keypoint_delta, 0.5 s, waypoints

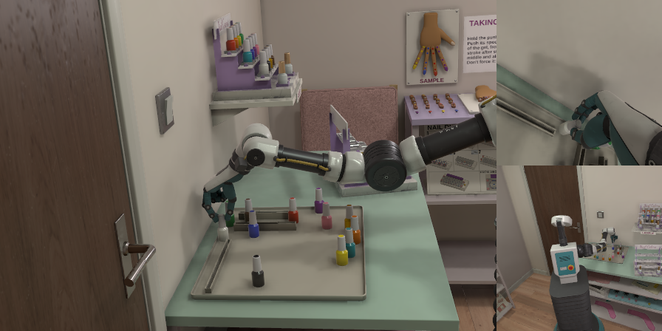R -121 620 1493, 0 100 1, -98 0 21, 13, tips 15 32 124, 24 60 126, 7 61 125, -10 40 66, -22 39 60. Base. Camera 691, -3 31 95, 100 8 0

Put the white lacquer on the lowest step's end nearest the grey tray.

R500507501487501502513501496t501513496i499492498m499494498r500500497l501500497 B500500500
